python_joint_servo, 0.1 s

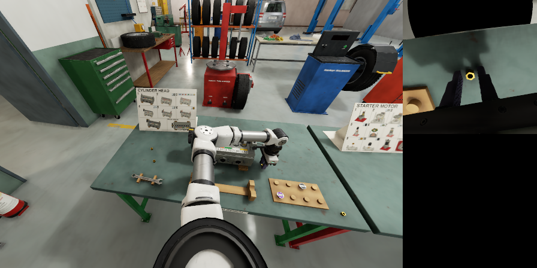R joints -14 83 101 85 96 78 11, 731 -277 814, 0 -1 -100, 99 11 0, 26. Torso joints 681. Base. Camera 251 12 1476, 71 10 -69, 14 -99 0
arm.servo_j([-0.238, 1.452, 1.761, 1.490, 1.671, 1.369, 0.188])
arm.gripper.move(0.026)
torso.move(0.681)
base.move(0.000, 0.000, 0.000)

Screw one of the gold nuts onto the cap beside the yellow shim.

arm.gripper.move(0.000)
